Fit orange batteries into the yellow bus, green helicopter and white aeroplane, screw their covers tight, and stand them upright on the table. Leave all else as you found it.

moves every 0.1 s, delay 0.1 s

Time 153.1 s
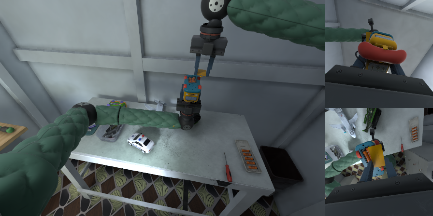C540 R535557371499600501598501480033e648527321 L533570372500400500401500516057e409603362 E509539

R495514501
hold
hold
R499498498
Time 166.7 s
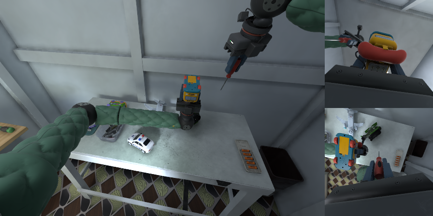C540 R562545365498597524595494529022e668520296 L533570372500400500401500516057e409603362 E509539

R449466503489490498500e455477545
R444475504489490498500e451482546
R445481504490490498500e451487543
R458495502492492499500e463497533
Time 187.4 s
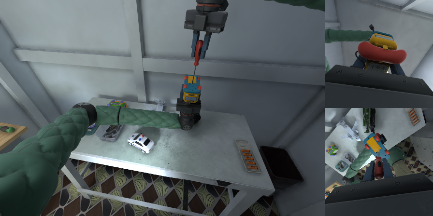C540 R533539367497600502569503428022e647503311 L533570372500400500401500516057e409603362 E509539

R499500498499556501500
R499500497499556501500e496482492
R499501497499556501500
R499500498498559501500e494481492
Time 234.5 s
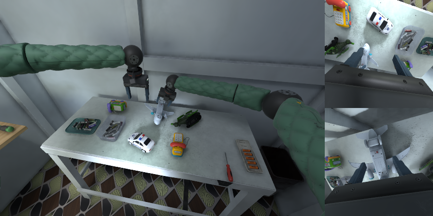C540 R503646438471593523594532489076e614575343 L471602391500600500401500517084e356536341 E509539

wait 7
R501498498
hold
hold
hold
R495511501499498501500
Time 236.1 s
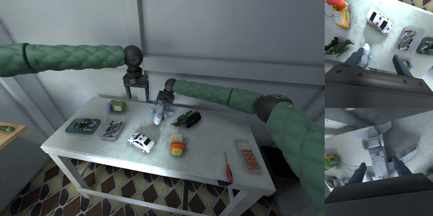C540 R499657440469593520594533492076e607584344 L471602391500600500401500517084e356536341 E509539

R495515502e483510503
R499507500e487507503
R500500499
R500498499500499500500
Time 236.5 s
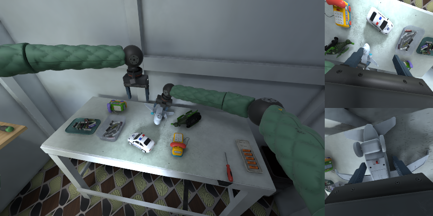C540 R497664441469593521594533492076e605586344 L472601391500600500401500517084e356536341 E509539

R500498499500499500460
R500498499500500500460
R501498499500500500460
R501498499500500500460
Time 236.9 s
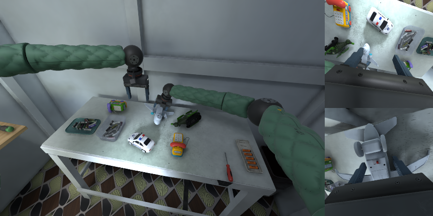C540 R497664441469593520594533493057e605586345 L471602391500600500401500517084e356536341 E509539

R501498498500500500460
R500498498500500500490
R500498499500500500490
R500498499500500500490
R501498499
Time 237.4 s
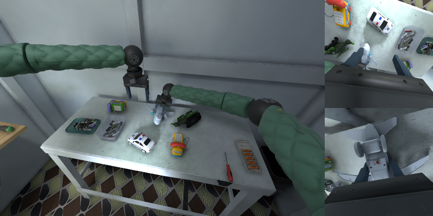C540 R497664441469593520594533493052e604586345 L471602391500600500401500517084e356536341 E509539

hold
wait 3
R501485499
R501472498
R502459497e500483504
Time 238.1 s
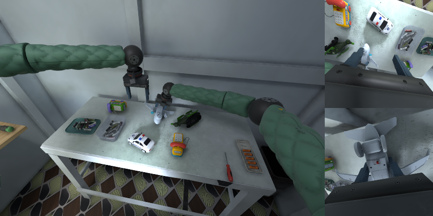C540 R497658441469593520594533493052e606583345 L471602391500600500401500517084e356536341 E509539

R503453494e502479504
R506447491499501498500e505476502
R510445486498501497500e506474502
R512445482497500496500e507472501
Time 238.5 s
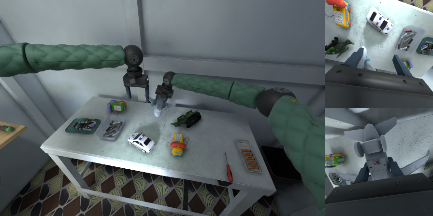C540 R499638438471594520595531492052e611571345 L471601391500600500401500517084e356536341 E509539

R514444479496500496500e508470500
R515443478496501496500e508471499
R515444478496501495500e507471498
R515443478496501495500e505471498
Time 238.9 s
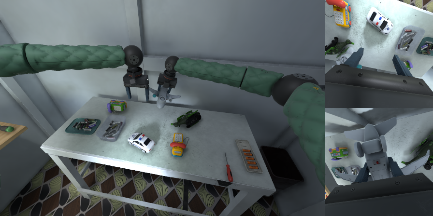C540 R505615429478596515596524490052e618557343 L471602391500600500401500517084e356536341 E509539

R515443476496501495500e507470496
R518445474496501495500e508473495
R520447472496500495500e511472492
R522451468496500496500e512473491
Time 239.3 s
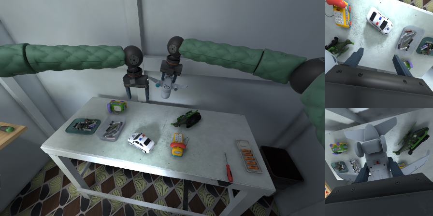C540 R512591419485598511598517488052e624542340 L471602391500600500401500517084e356536341 E509539

R523453465496501496500
R525455462497501495500
R526457461496501495500 L503499499502500500497
R527457461496501495500e517479485 L511498502508502497500
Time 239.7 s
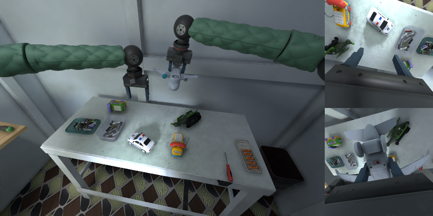C540 R522572403492599507599509486052e633531333 L472602391500600501401500517084e355536341 E509539

R526457461496501495500e516478484 L521497505515504493500
R525459461496500496500e515479484 L532495508524507489497
R524461463496501496500 L541494510531509486495
R520468471497501496500 L545493511534510484500
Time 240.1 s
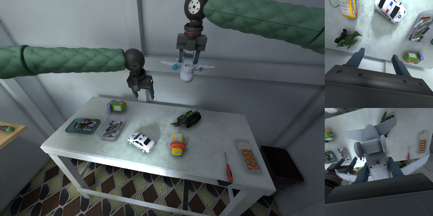C540 R532555388498600502599502484052e642520324 L484600395516593532404507527076e355538341 E509539

R514478480498500497500 L545493511534510484500
R507488490 L543492510533509485500
R503495497 L541491508531508486500e510530511
L538490506530508487500e511535511
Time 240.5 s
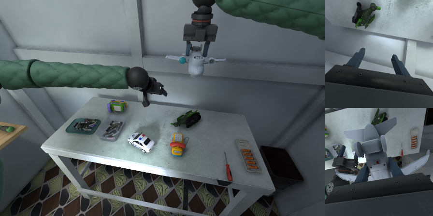C540 R536550383501600501599499484052e644517322 L502597400540563567411510544076e356549344 E509539

Re498505503 L536489503530507487500e512542510
L533488500530506487500e513548509
R501497497499500500500 L531486497531504487500e515552509
L528486495531503487500e519554508
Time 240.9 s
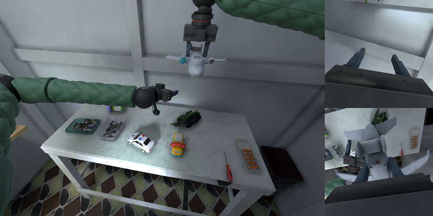C540 R536550383501600500599499484052e644517322 L516593401555521581417504555076e361566347 E509539

L525486493531501487500e521555507
L521484491531499488500e524551506
L520483487532498487500e527550506
L517482483533496486500e532547507
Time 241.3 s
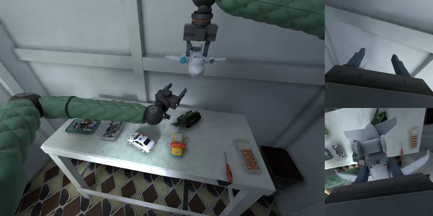C540 R536550383501600500599499484052e643517322 L525586397554475580417494555076e371586350 E509539

L514481479536493485500e537543509
L511480476536491484500e540537510
L509479473536491484500e543532510
L508480471536490484500e545524512
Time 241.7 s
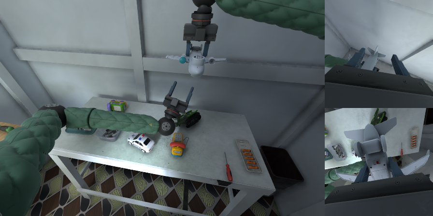C540 R536550383501600500599499484052e643517322 L530578388535427559409489540076e386602354 E509539

L507481470536490483500e545517513
L507483469536490483500e547511514
L506485471533491485500e543505513
L505489477526493488500e534501511
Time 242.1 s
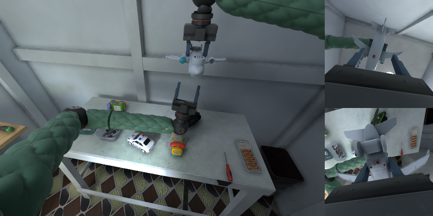C540 R536550382501600500599499484052e643517322 L532571376509402517403495522076e403606359 E509539

L503492483519495491500e525499508
L501495490510497495500
hold
hold
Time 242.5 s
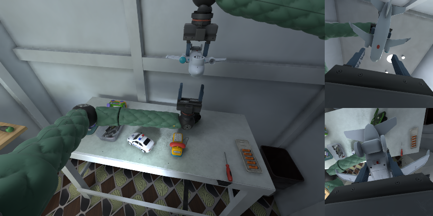C540 R535550382501600500599499484052e643517321 L533569371500400500401500517076e409605361 E509539

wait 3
R499498499 L499498499
R498498499
L498498499
hold
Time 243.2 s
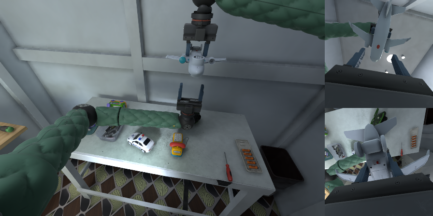C540 R535550383501600500599499484052e643517322 L533569371500400500401500517076e409605361 E509539

hold
hold
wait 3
R498510499501500501500
R498522498502501501500e502514503
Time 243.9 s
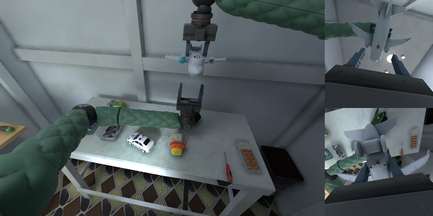C540 R535551383500600500599500484052e643518322 L533569371500400500401500517076e409605361 E509539

R499531498e503516503
R499533498 L500498499
R498532499
R499528499
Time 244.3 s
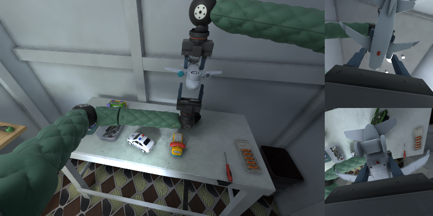C540 R535566382500600502599500483052e645525322 L533569372500400500401500517076e409605361 E509539

R499522499
R499514498501500500500
R499506498e498506503
Re497503503
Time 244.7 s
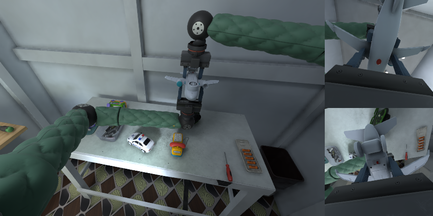C540 R535574382500600502599501483052e646528323 L533569371500400500401500517076e409605361 E509539

hold
hold
L499499499500500500460
L500499499500500500460
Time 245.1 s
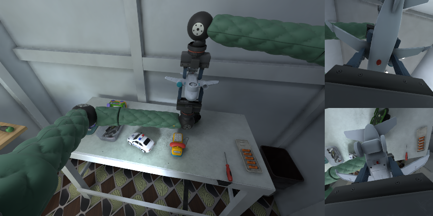C540 R535573382500600502599501484052e646528323 L533569371500400500401500517073e409605361 E509539

L500499499500500500460
L500498498500500500460
L499498498500500500490
L499498499500500500490
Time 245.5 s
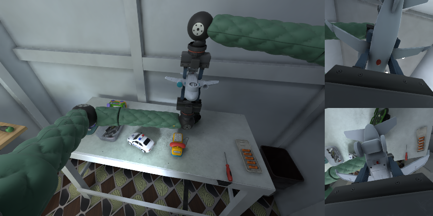C540 R535573382500600502599500484052e646528323 L533569371500400500401500516051e409605361 E509539

L500499499501500500490
L500499499
L500499499500500500500
hold
hold
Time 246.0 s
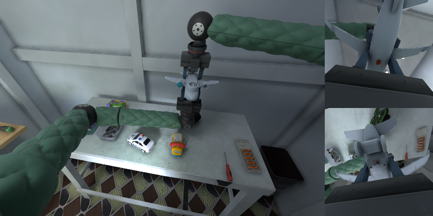C540 R535574382500600503599500484052e646528323 L533569372500400500401500516051e409605361 E509539

R499499499500500501524
hold
L499498498
hold
hold
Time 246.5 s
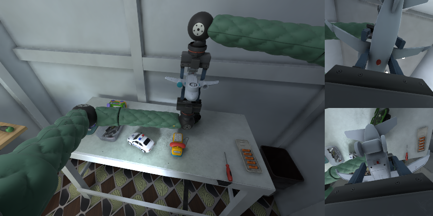C540 R535574382499600502599501484076e646529322 L533569371500400500401500516051e409605361 E509539

hold
R499485498
R499470497e495489501
R501460494e496483498
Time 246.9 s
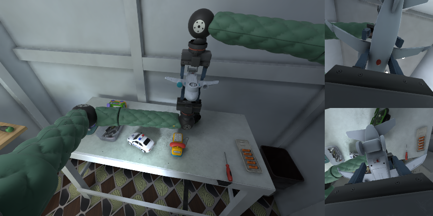C540 R535568382499600502599501484076e646526322 L533569371500400500401500516051e409605361 E509539

R504459487502500499466e501483494
R513470471505500499500e515488483
R522485455508500498500 L500498499
R527493445510500498500
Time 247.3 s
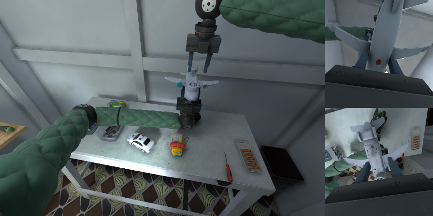C540 R540556371501600509599501484042e653519313 L533569371500400500401500516051e409605361 E509539

R528496443510500498500
R528501445510501498500e536503460
R528507450510501498500
R529523467510500498500
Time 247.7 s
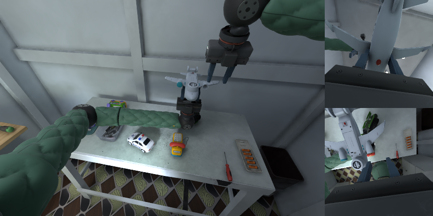C540 R552557348504597525599501483042e668519296 L533569372500400500401500516051e409605361 E509539

R531539486511500498500
R531550501511500498500e526536471
R529553509510500497500e522537476
R526552511509501498500e519536478
